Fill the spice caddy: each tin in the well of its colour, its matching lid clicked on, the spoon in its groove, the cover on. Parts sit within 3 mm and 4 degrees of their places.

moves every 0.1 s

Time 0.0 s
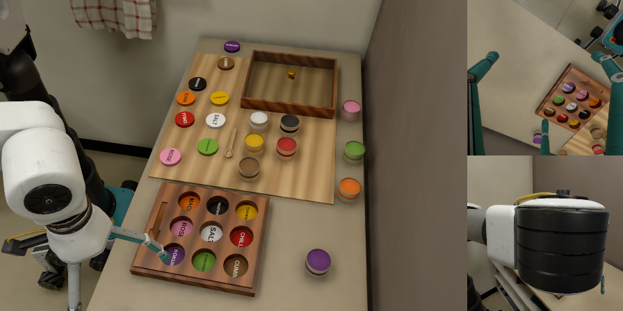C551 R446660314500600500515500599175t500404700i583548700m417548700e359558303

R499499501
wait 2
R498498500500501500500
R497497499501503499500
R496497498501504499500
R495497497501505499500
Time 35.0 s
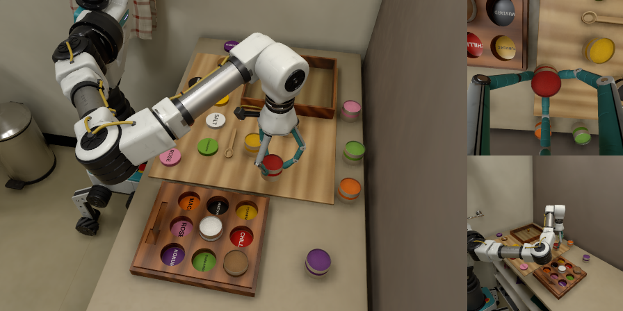C551 R520691396500600501559500581046t500472697i527517699m475516699e437645372

R471498442500512500500
R471498442500512500500i458472481
R471499443499511500500
R473500445499510500500
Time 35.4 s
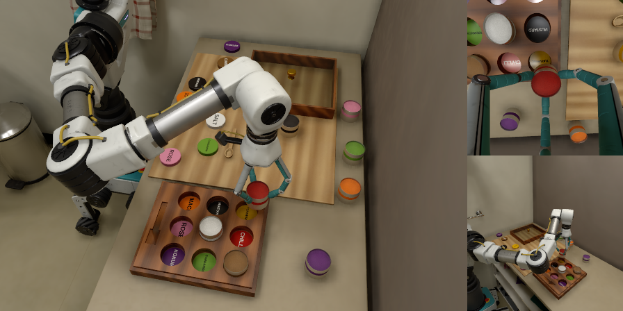C551 R511691376500600501569499572046t500472698i527517699m475516699e425647367

R475501451499509500500
R478503457500507500500
R482506466500505500500
R487509476500504500500
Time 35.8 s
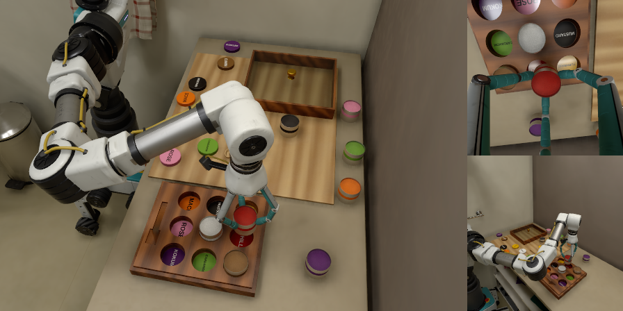C551 R504693361501600501575499566046t500472698i527517699m475516699e416650365

R493507487499502500500
hold
Rt500530491m541476481
R499498502
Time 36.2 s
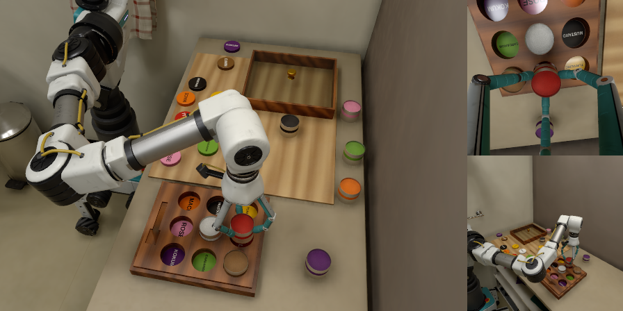C551 R503695358501600501576499565046t500472698i527517699m475516699e415651364

hold
R499499502
R499501501501500499500i459474482m540476482
R498503501
R498506500502500499500
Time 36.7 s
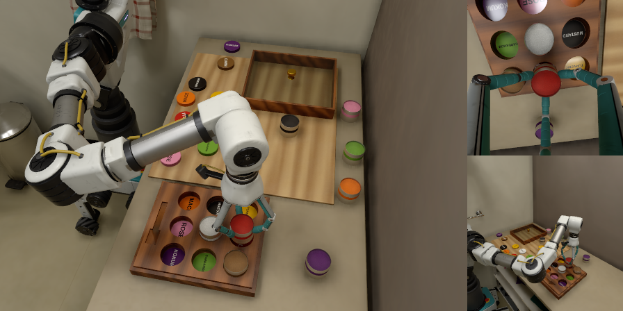C551 R503696358501600501576498565046t500471698i527516699m476515699e414651364

R498508501501500499500
R499510501
R499511501e497501499
R499512501
